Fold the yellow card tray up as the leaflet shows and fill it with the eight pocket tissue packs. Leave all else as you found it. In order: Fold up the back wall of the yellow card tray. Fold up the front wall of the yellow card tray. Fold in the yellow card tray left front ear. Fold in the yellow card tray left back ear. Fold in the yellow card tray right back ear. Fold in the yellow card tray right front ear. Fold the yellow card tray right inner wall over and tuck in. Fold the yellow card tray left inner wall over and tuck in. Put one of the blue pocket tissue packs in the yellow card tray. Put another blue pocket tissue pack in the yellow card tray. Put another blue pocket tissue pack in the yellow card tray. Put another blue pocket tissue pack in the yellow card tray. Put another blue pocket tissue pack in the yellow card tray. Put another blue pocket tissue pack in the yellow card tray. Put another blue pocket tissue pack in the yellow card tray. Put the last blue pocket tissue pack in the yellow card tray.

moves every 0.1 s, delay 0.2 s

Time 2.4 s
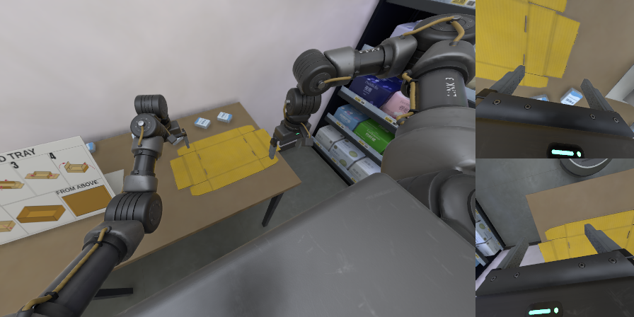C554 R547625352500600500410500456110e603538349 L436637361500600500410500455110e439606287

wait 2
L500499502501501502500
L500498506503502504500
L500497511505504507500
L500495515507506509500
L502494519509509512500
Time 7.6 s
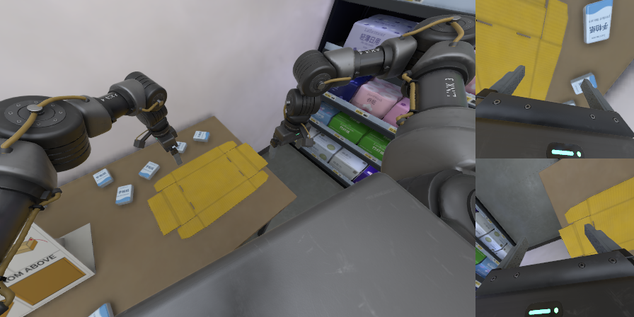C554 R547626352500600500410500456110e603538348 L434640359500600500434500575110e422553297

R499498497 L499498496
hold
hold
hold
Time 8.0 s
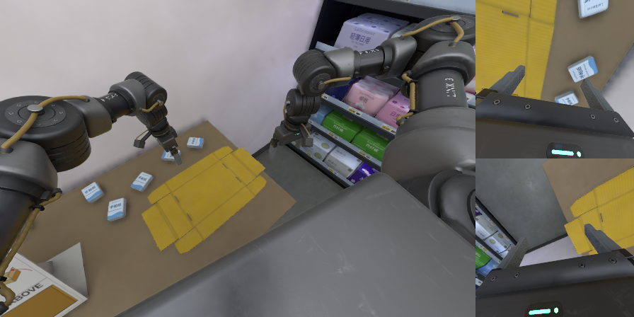C554 R547626352500600500410500456110e604538349 L434640359500600500434500575110e422553301

hold
hold
hold
L500498498
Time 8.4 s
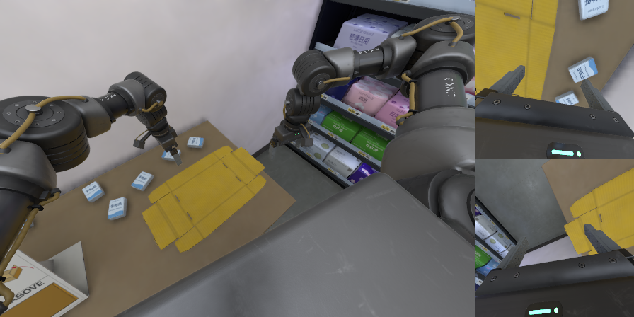C554 R546626352500600500410500456110e603538349 L434640359500600500434500575110e422553302

R500499498
hold
hold
R494503500500490500466e493493503 L500501500500500500460 B500500500
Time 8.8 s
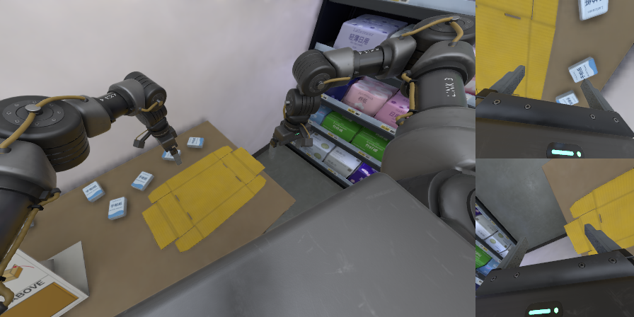C554 R546626352500600500410500456110e603538350 L434640359500600500434500575110e422553302

R488506499500480500500e484493507 L500502500500500500460
R481509498500470500500e477494510 L500503499500500500460
R478511499500466500500 L499503500500500500460
R477512499500464500500 L500504500500500500460
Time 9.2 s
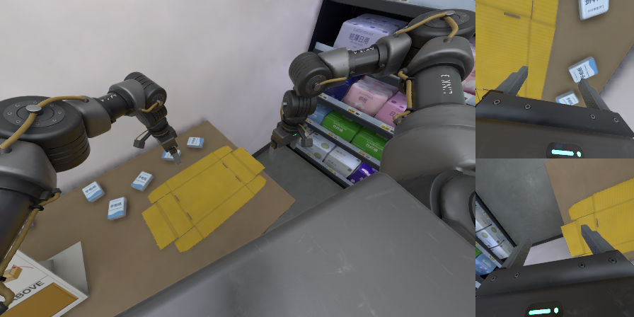C554 R544627352500600500418500442090e601537351 L434640359500600500434500575092e421553302

R477511499500463500500 L500503501500500500460
R477512498500462500500 L501505500500500500460
R477512498500462500500 L500505500500500500460
R476512498500463500500 L500507500500500500473
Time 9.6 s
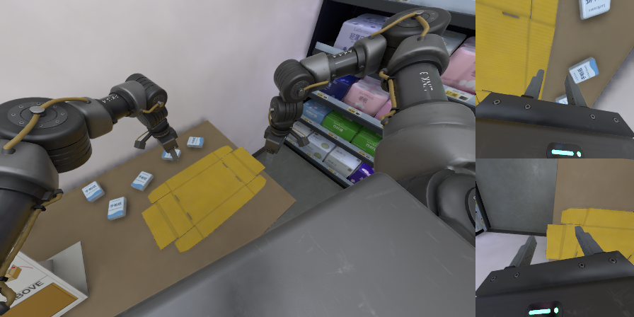C554 R535631351500600500454500411076e591537355 L434641359500600500434500575034e422554302

R476511498500463500500e475504509 L500508500
R477511499500463501500e475503507 L501509500
R478512499500462501500e475502506 L501509501
R477512498500463500500e476510506 L501509501
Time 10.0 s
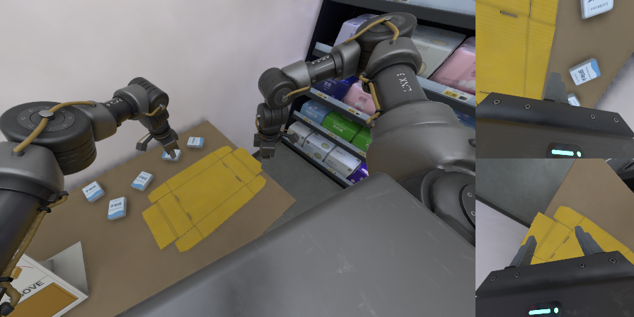C554 R528635351500600500495500400076e581540358 L434644359500600500434500575000e423556302

R477512498500463500500 L500509501
R477512498500463500500 L499511500
R477512499500462500500 L500512500
R477511499500462500500 L501511501
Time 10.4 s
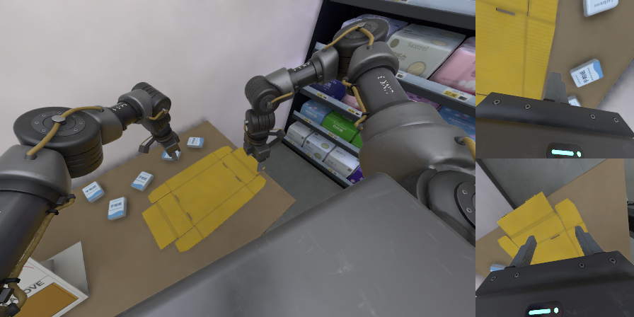C554 R519640350500600500542500409076e571543361 L434647360500600500434500575000e425558302

R477511498500463501500 L501510501
R477512498500463501500e474503501 L501510501
R477512498501463501500 L500509500
R477511499501462500500 L500508501
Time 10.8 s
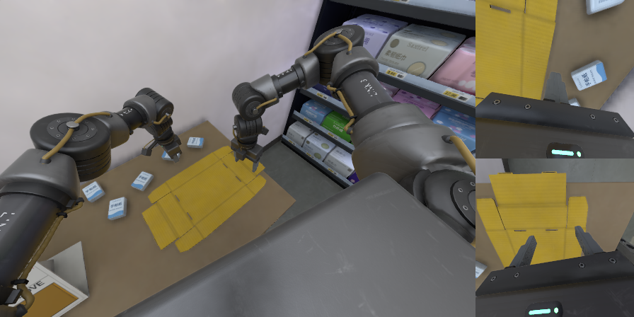C554 R509645350500600499583499445076e562546362 L434652360500600500434500575000e427562302

R477511498500462500500 L500508500
R477512499500463500500 L501507500
R477512498500463500500 L501506500
R477512498500462500500 L500505501
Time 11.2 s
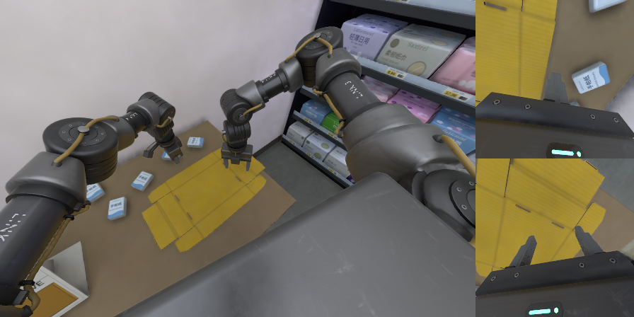C554 R501650349500600500600500490076e552548362 L435655360500600500434500575000e429564302

R477512498500462500500e472501496 L500505501
R477515499500463501500 L500504500
R478518499500465501500 L500503500
R484524499500473500500 L500504500
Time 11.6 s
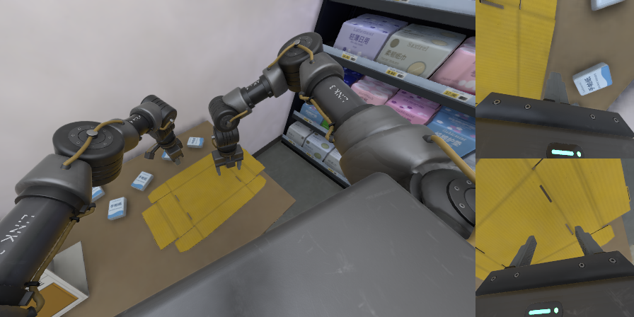C554 R492655348501600500592499539076e541550360 L435657361500600500434500575000e431567302

R490528499500483500500
R496526500500493500500 L501502500
R499520500
R499515500
